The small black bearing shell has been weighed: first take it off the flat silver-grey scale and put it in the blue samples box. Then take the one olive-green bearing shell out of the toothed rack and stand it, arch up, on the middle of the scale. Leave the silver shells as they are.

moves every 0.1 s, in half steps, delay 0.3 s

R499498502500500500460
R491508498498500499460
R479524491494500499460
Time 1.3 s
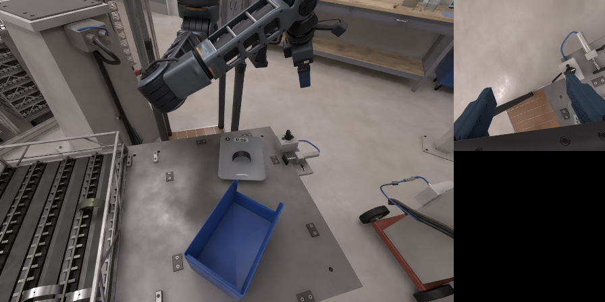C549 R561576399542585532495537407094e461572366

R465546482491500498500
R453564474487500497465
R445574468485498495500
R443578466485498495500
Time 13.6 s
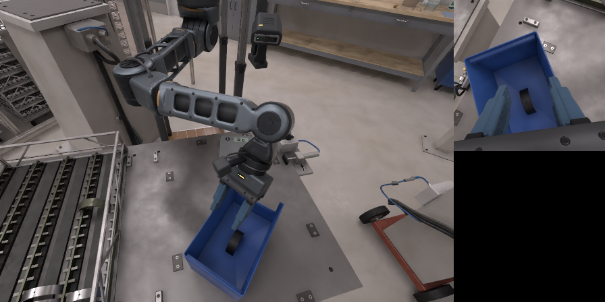C549 R497609298464585462427500568052e445570370

R393512526502514500500
R393516526502514500500
R393520526502514500500
R393522526501514498500
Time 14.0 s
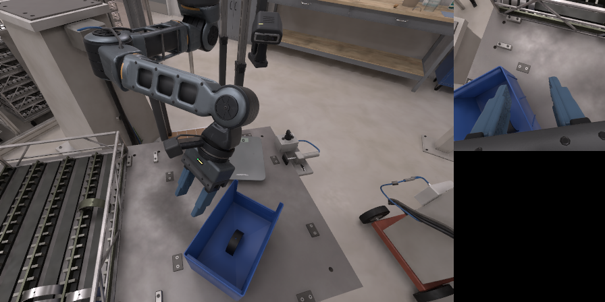C549 R479605303460585466436500577052e431557377

R395520527501514496500
R397520527503514495500
R397520527503514495500
R395520527505514495500
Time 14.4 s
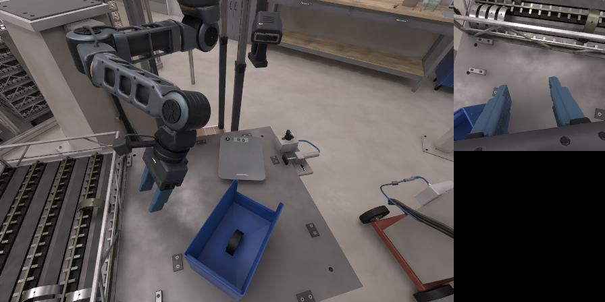C549 R453610309458586472445500584052e415560386

R397520527504512493500
R397520527504512491500
R397524527504514491500
R401530526504516491500
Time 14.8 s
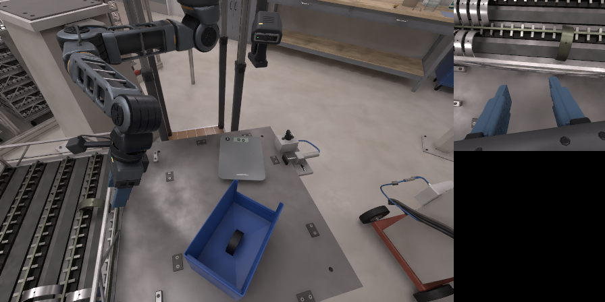C549 R430615314459589479454500589052e402563397

R411540523504514491500
R425546520502514493500
R456546515501512496500
R485538508500508498500
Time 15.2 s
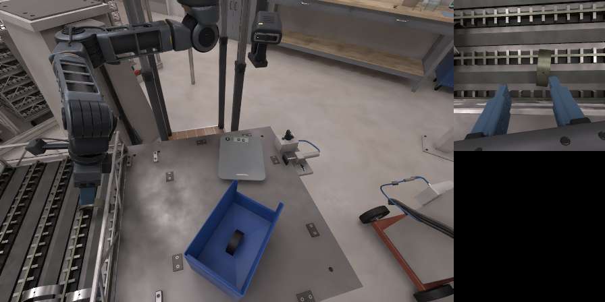C549 R408622319464592486464500593052e393567408

R501522504
R502504501500500500500
hold
R500496502
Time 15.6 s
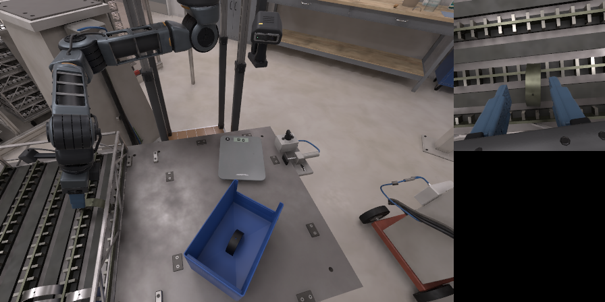C549 R400632322466594489471500596052e390573413

R500496502500502500500
R497492503500508500500
R491494506500514500500
R485524506500516500500
R482558504500516500500
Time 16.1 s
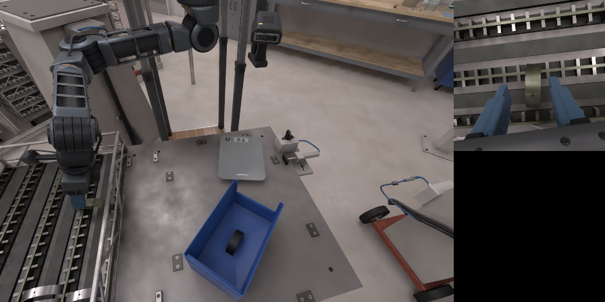C549 R400632321466594489470500596052e390574412

R486562503500514500500
R491544504500510500500
R497520505498506500500
R500504502
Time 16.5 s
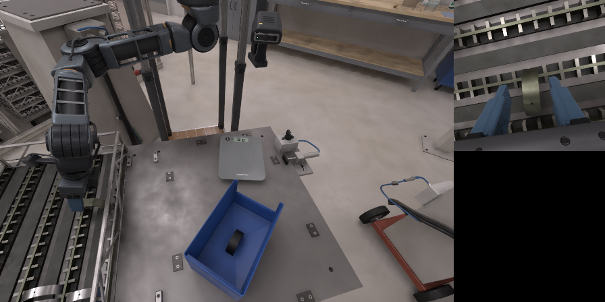C549 R397638322466594494481500598052e391577412

hold
R500496502500500500460
R501496504500500500460
R500496502500500500460
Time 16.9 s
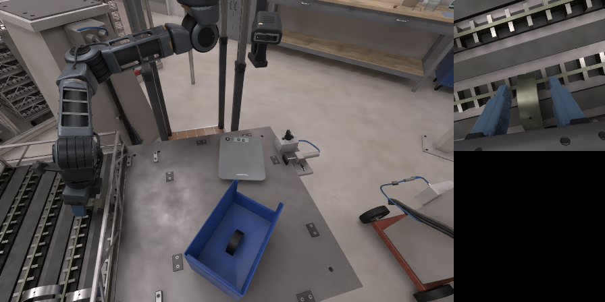C549 R396645322465594495487500599052e391581411

hold
hold
R503496503500500500460
R503496503500500500465
R500496502
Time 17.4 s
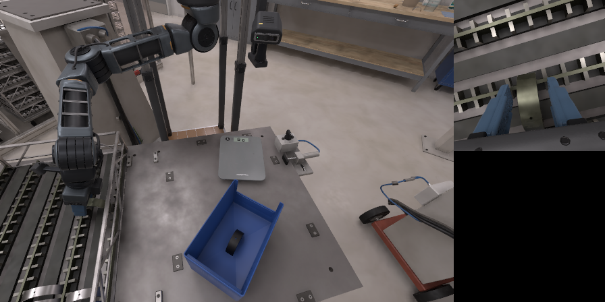C549 R396645322465594495487500599044e391581411

hold
hold
hold
hold
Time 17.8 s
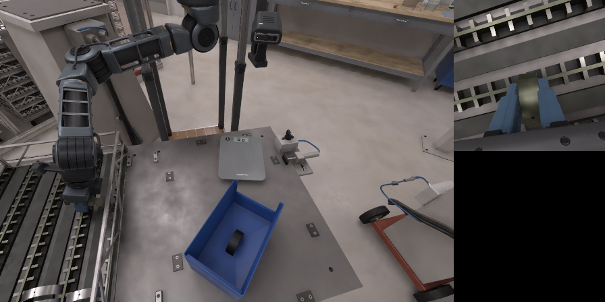C549 R396645322465594495487500599026e391581411

hold
hold
hold
R503496503
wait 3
R502470501500494500500
R502442501500490498500
R500414502501486498500
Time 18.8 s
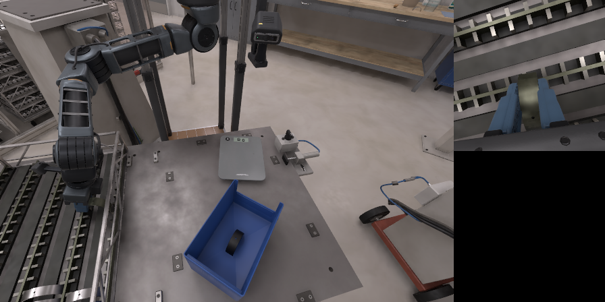C549 R396645322465594495487500599026e391581411

R502396501501482498500
R509386504501478498500
R516386506501476498500
R529388511500474498500e496450511
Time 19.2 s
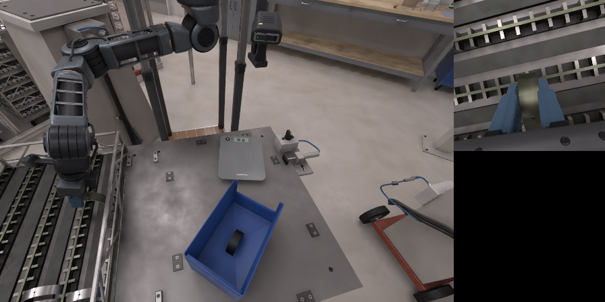C549 R396635322467594493480500598026e390575412

R543394516500472500500
R561412524499470504500
R581434530496468507500
R595466537494470508500
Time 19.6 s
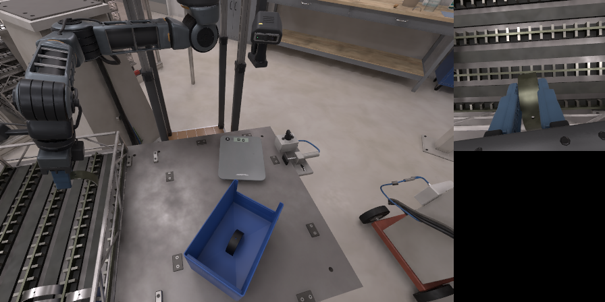C549 R399614323469595489465500594026e389563415

R602492539494474510500
R604512541494478510500
R602522539494478508500
R602528539495480505500
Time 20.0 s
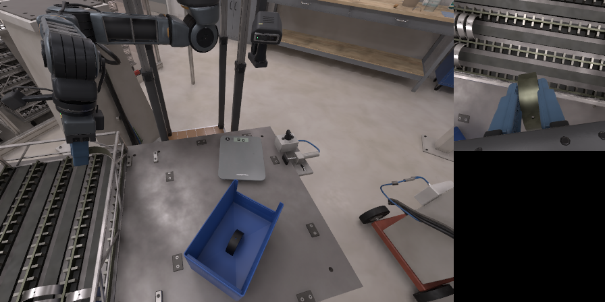C549 R416597329469593478443500582026e388555418

R604528541497480503500
R604528541500480500500
R602528541501480498500
R604530541505480497500
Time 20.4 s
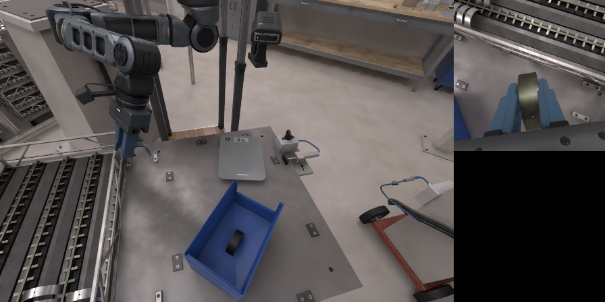C549 R435601335467589469431500573026e390555415

R605528543507480494500e535522448
R605528543509480494500e538526446
R603528543512478491500
R603530545516480490500
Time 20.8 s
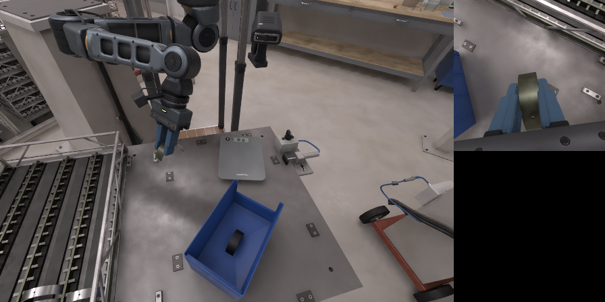C549 R460609344473590465420500560026e396558406

R606530547518480490500
R603530545519480491500
R599534544520478491500
R592540542520478491500
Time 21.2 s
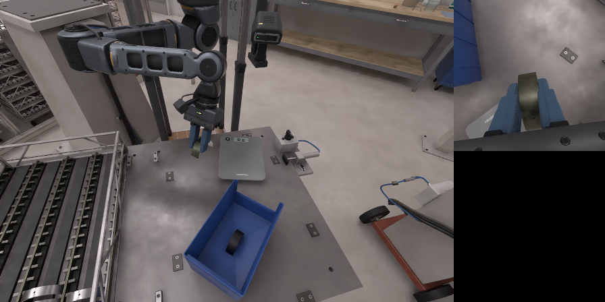C549 R480615352482593468413500549026e406563394

R588546541519478493500
R571556532515480494500
R551564525513480495500
R526558514507484496500
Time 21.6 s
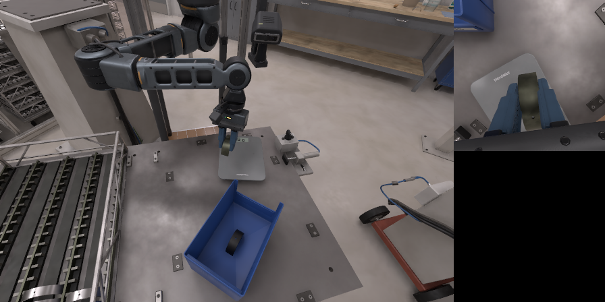C549 R502623361492598480406500535026e419570383

R510544506504490499500
R501522504
R499506502
hold
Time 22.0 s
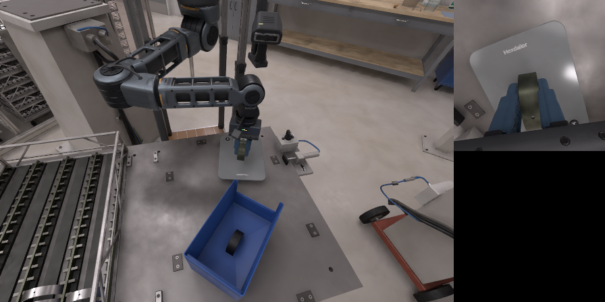C549 R516637367498600491402500519026e427579378

hold
hold
R500496502
R500498502
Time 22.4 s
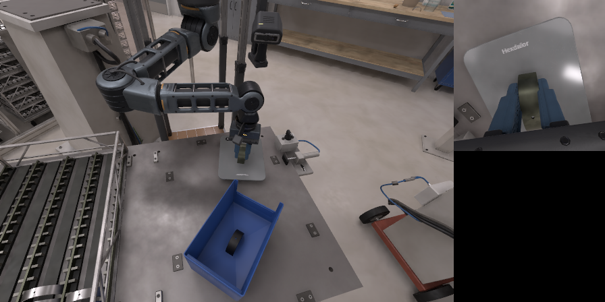C549 R516641367498600491402500518026e427581378

R500502500
R500506498
R500508498
R500508500
R500508500
R500508502
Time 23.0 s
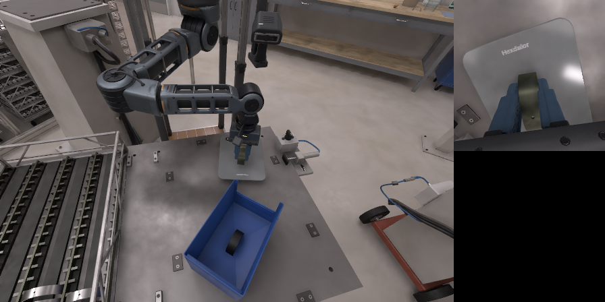C549 R516642367498600491402500518026e427582378

R500508502
R500508502
R500496502
hold
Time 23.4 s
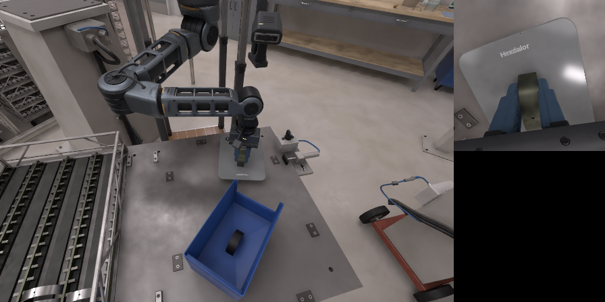C549 R516645367498600491402500518026e427583378

hold
hold
hold
hold
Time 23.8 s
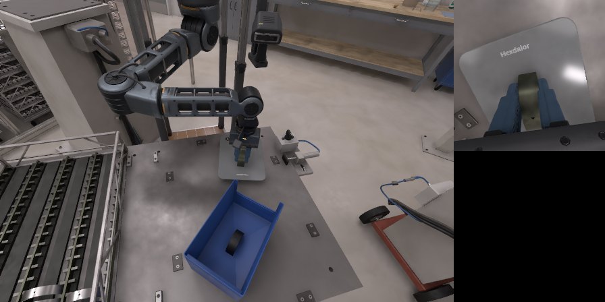C549 R516645367498600491402500518026e428583378

R499496502500500500527
hold
hold
hold
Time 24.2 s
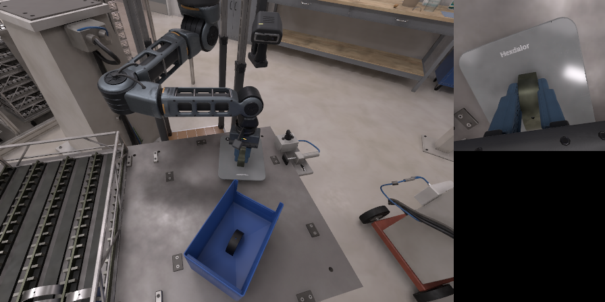C549 R516645367498600491402500518026e428583378

hold
R500498500
hold
hold
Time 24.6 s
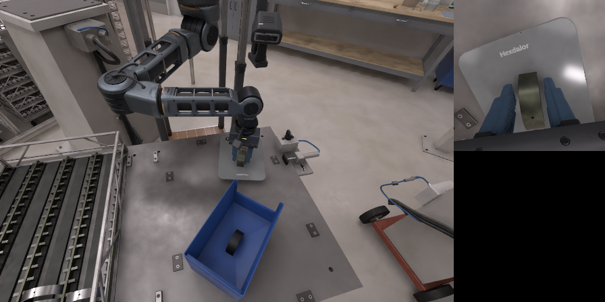C549 R516644367498600491402500518044e427583378

R500488502496500501500
R500468500488500501500
R500444502480500503500
R501422512472500505500
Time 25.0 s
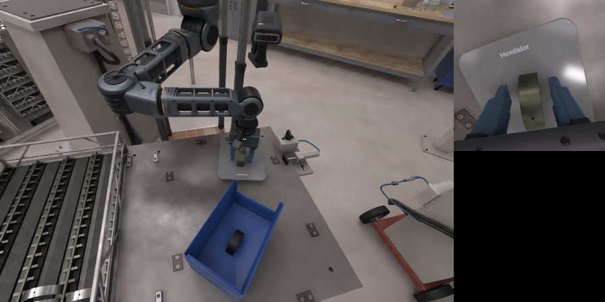C549 R516644367498600491402500518053e427583378

R503410522466500506500
R506412534465500506500e539412484
R507424539469500507500e548392486
R506444535477500506500e541416490
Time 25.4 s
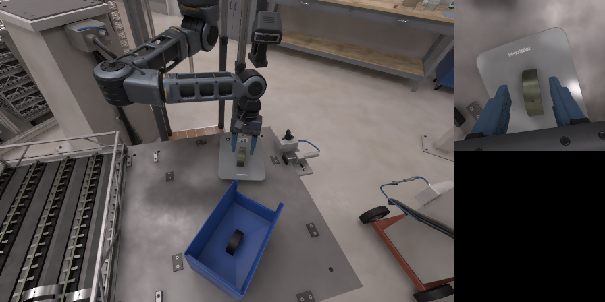C549 R516631368496597475402500518053e429575377

R504462524484500504500
R503482512
hold
hold
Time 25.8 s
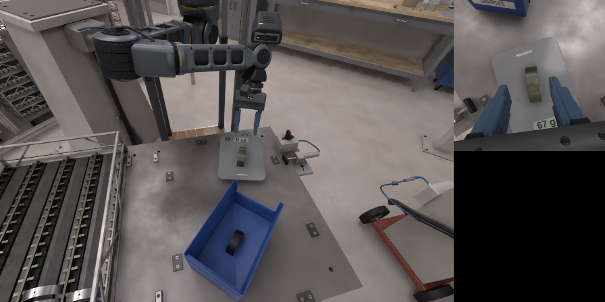C549 R518617375492589455402500518053e437556374

hold
hold
hold
R499498502
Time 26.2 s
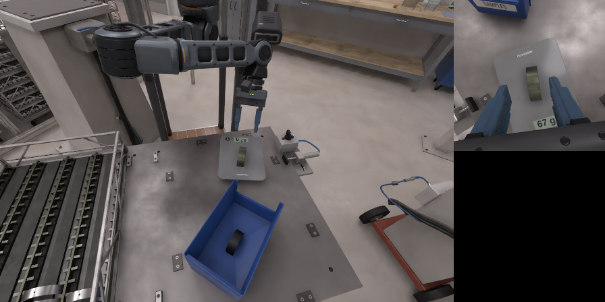C549 R518616375491588454402500518053e439554374

hold
hold
hold
hold
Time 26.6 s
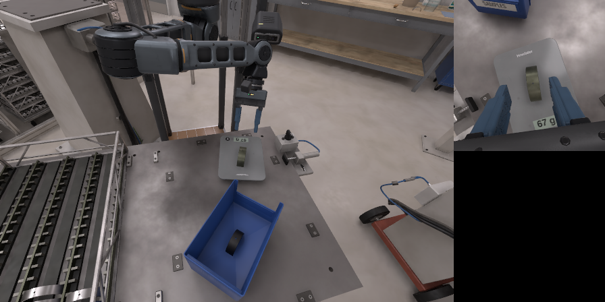C549 R518616375491588454402500518053e439554374

hold
hold
hold
hold
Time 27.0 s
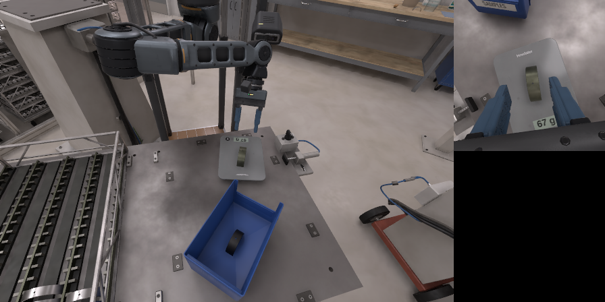C549 R518616375491588454402500518053e439554374

done
